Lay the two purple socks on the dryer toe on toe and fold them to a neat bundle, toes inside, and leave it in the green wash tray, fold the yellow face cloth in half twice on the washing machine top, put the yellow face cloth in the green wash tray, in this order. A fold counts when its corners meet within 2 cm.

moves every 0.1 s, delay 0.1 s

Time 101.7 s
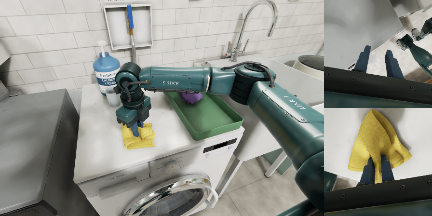C540 R481602342500600501554499584014e556546331 L396572288508599515587500451032e371525207 E480539

R499505500499500500540
R499505500499500500540
R500504501500500500540
R501504501500500500540
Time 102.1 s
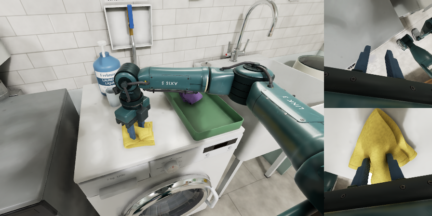C540 R481602342500600500554500584041e555546331 L396572288508599515587500451032e371525207 E480539

R502504501499500500540
hold
hold
hold
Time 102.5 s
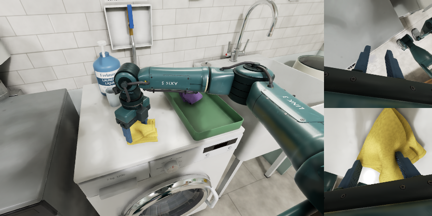C540 R481602342500600500554500584077e555546331 L396572288508599515587500451032e371525207 E480539

hold
R501504501
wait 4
R501503501497500502500
R501502501495500503490
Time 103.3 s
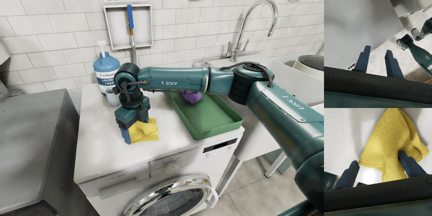C540 R481602342501600501554499584086e555546331 L396572288508599515587500451032e371525207 E480539

R501502501496501503490
R501503500498500501490
R500504498498500500490
R500504498498500501490
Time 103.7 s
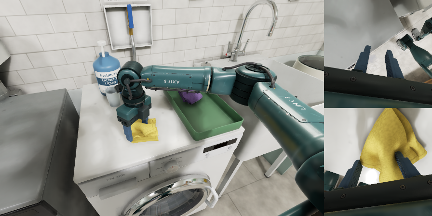C540 R481601342498600497554503584068e557546331 L396572288508599515587500451032e371525207 E480539

R500504498499500501490
R500504498500500500490
R500505499502500498490
R500505499504499496500
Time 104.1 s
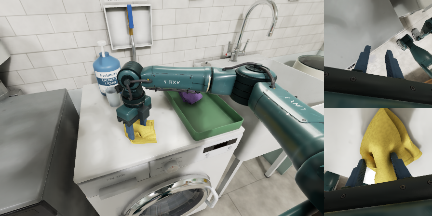C540 R481601342498600498555502584049e557546331 L396572288508599515587500451032e371525207 E480539

R500505498504499497500
R500505498503500498500
R500504499
R500504499500500499500
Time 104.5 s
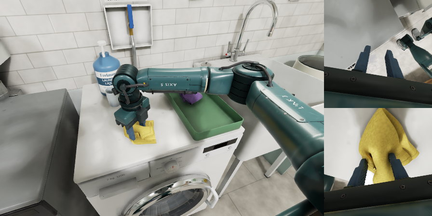C540 R481602342503600505554494584047e555545331 L396572288508599515587500451032e371525207 E480539

hold
hold
hold
R495503498
R489503496
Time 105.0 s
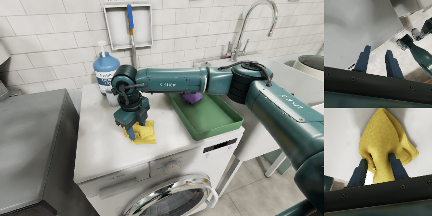C540 R481602342503600506554493584047e554545331 L396572288508599515587500451032e371525207 E480539

R482504495
R478502495499500501506
R481496496
R487487497
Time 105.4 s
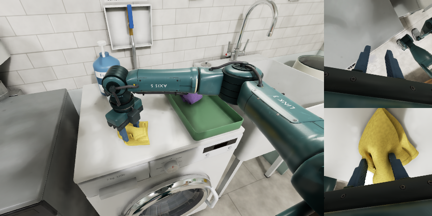C540 R474602341503600505554494584051e548545331 L396572288508599515587500451032e371525207 E480539

R495474499
R502465500500498500490
R514470500502488499490
R523481501505476497484
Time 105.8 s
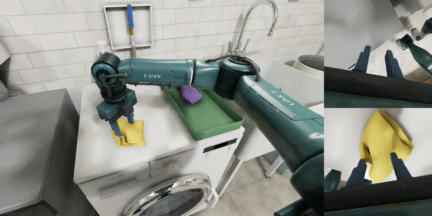C540 R472592340503600505553494584053e545540330 L396572288508599515587500451032e371525207 E480539

R525489501507468497500
R523494500509464498500
R521498500509463499500
R519499501509463500500
